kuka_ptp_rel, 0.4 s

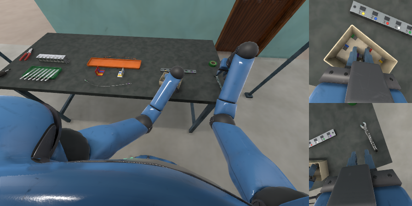R joints 3 45 91 0 -111 0, 706 -253 141, 43 -3 -90, -6 -100 0, 26. L joints -23 33 86 -22 -93 35, 681 52 23, 53 18 -83, 32 -95 0, 23. Torso joints 523. Camera 98 17 616, 53 13 -84, 24 -97 0

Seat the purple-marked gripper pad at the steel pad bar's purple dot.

L: PTP_REL {A1 0.01, A2 0.09, A3 -0.02, A4 0.00, A5 -0.07, A6 -0.03}
L: GRIP(10.3)
